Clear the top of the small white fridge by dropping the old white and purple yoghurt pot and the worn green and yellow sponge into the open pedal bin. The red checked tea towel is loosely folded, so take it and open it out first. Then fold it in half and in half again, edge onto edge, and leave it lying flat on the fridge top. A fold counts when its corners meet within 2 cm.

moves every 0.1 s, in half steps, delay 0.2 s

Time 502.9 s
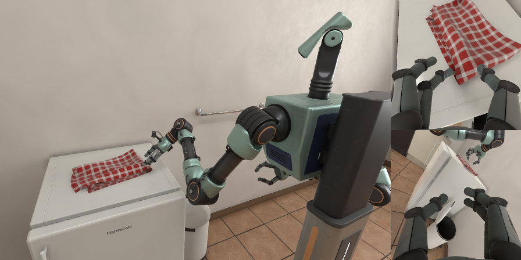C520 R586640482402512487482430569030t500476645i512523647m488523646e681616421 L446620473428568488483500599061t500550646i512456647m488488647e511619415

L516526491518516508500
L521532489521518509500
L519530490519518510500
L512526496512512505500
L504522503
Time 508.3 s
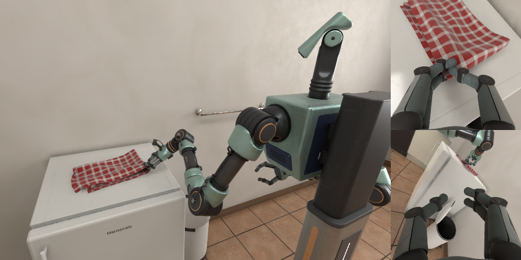C520 R586640482402512487482430569030t500476645i512523647m488523646e681616421 L445628478423563508497484599000t500496636i512493644m488490646e513621404

L514500509
L514500509
L515500508
L514502509
hold
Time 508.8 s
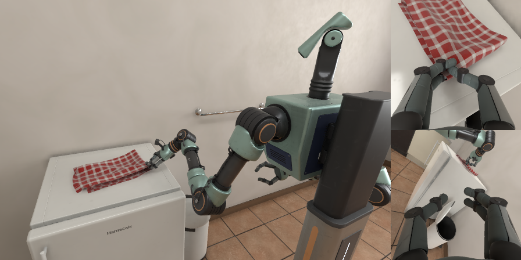C520 R586640482402512487482430569030t500476645i512523647m488523646e681616421 L448629480423564508497484599000t500496636i512493644m488490646e516623406

hold
L502496499
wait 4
L503504501499498512500
L504508503496496522500
L507510501494496523500
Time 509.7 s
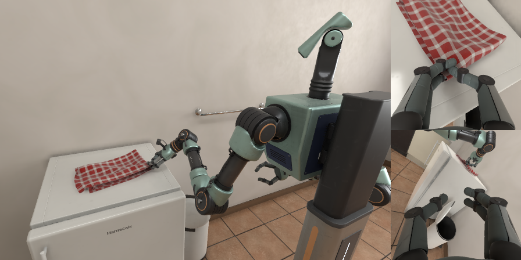C520 R586640482402512487482430569030t500476645i512523647m488523646e681616421 L449629481423563508497484599000t500496636i512493644m488490646e521624409

L507506501497498520500
L504504500499498514500
L504506500498498513500
hold
L502500499500500504500
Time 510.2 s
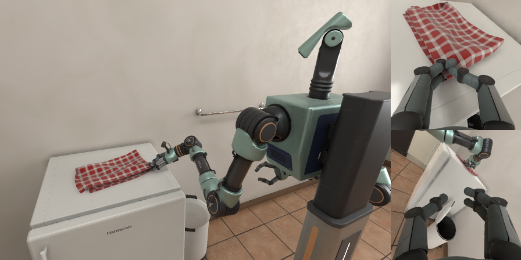C520 R586640482402512487483430569030t500476645i512523647m488523646e681616421 L450631482413549504497486599000t500496636i512493644m488490646e532628411

hold
hold
L502498499t500494497i500501501m500504499
Lt500526509i500485502m500499501
Lt500527510i500483503
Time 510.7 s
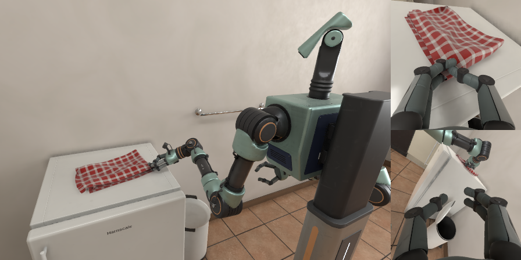C520 R586640482402512487483430569030t500476645i512523647m488523646e681616421 L450631482411546504497487599000t500496636i512493645m488490646e533628410

Lt500529510i500483502
Lt500531505i500482501
Lt500531502i500483500
Lt500529499i500483499
Lt500521497i500487499
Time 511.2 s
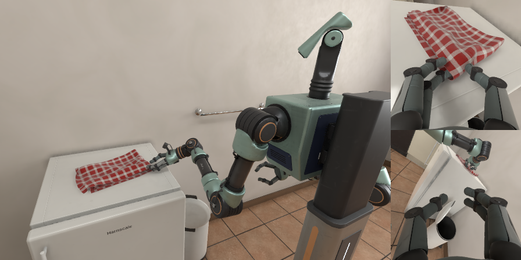C520 R586640482402512487483430569030t500476645i512523647m488523646e681616421 L450631482411546504497487599042t500538648i512469647m488489646e533628410

Lt500512498
hold
hold
hold
L503498494
L508498489
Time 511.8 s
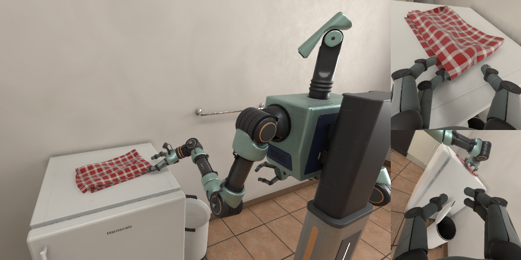C520 R586640482402512487483430569030t500476645i512523647m488523646e681616421 L450631482411546504497487599068t500558646i512456646m488489646e533628411

L511500487
L511500487
L511500487
L510498485
L511498483
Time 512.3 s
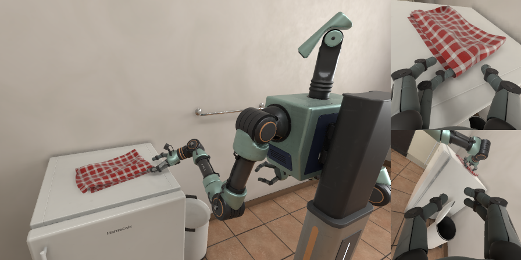C520 R586640482402512487483430569030t500476645i512523647m488523646e681616421 L452632479411546504497487599069t500558646i512456646m488489646e535628408

L511498483
L512498484
L510498485
L506498490
L503498496
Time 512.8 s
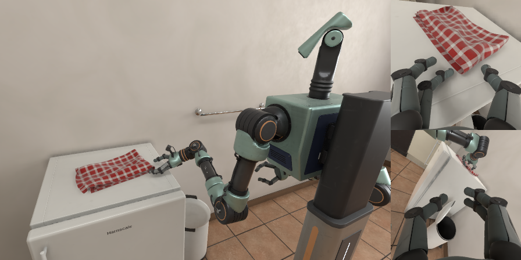C520 R586640482402512487483430569030t500476645i512523647m488523646e681616421 L455632475411546504497487599069t500558646i512456646m488489646e537629404

hold
hold
hold
L497498499501502493500
L493498499503502485500
L488496499503502480500
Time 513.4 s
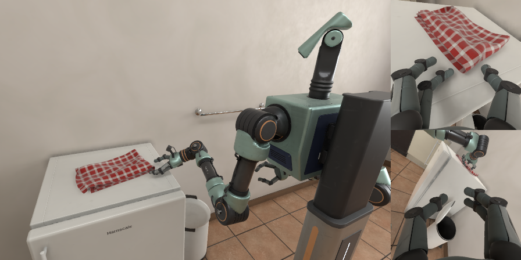C520 R586640482402512487483430569030t500476645i512523647m488523646e681616421 L455632475412547504497487599069t500558646i512456646m488489646e537629403

L488496499503502480500
L490496498504504482500
L491496500504504482500
L491496505
L491498509
